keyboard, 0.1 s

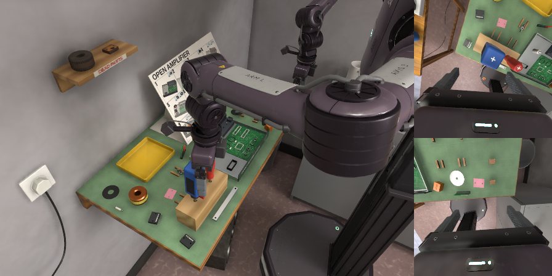R 368 675 995, 1 100 0, 50 0 87, 110. L -4 574 475, 1 100 0, 20 0 98, 110. Base. Camera 804, 0 69 72, 100 1 0

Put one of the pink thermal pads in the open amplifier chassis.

B 21 14 -1.6
